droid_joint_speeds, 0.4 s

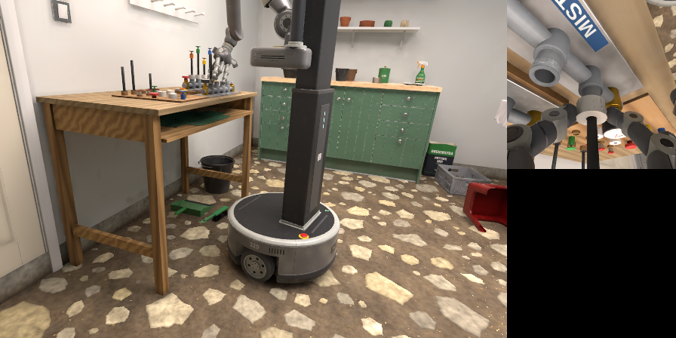R joints -26 35 -47 133 62 66 108, 482 20 931, 20 47 -86, -88 47 5, 31, tips 0 -29 175, 30 102 174, 0 26 178, -30 99 174. Torso joints 802. Base. Camera -606 1357 999, 48 -81 -32, -85 -52 5

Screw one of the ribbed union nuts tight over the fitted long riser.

[-0.30, -0.11, -0.15, 0.32, 0.72, -0.34, 0.40, 0.89, 0.000, -0.006, 0.000, 0.000, -0.001, 0.001, 0.000, 0.004, 0.003, 0.000, -0.005, 0.002, 0.000, 0.000, 0.000, 0.000]
